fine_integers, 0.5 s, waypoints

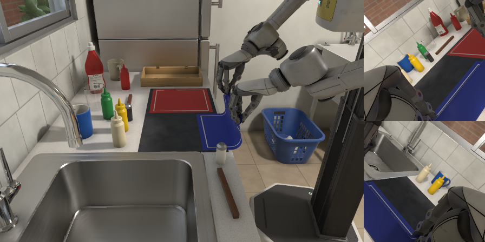R 445 192 1021, 15 10 -98, 83 52 18, 0, tips 17 43 135, 26 55 136, 6 55 137, -11 51 132. L 398 402 1021, 20 -3 -98, -97 13 -20, 0, tips 17 -41 136, 25 -52 135, 6 -53 136, -11 -52 131. Base. Camera 431 1155 1400, 16 -87 -47, -98 -18 0
44494,19199,102148,14706,26634,2444,0,1717,4282,13520,2569,5512,13602,649,5513,13722,-1094,5147,13155,39773,40194,102126,-19723,22605,-2385,0,1673,-4061,13606,2509,-5237,13512,648,-5296,13630,-1089,-5154,13149,0,0,0

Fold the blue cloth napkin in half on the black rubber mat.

49409,20121,100148,15346,27871,-1361,34,1898,5897,12972,2325,4546,13209,579,4860,13297,-1095,5205,13152,44687,41116,100126,-21056,24084,1079,0,1867,-5942,13031,2291,-4488,13221,657,-4771,13401,-1091,-5214,13146,-18,-31,-9
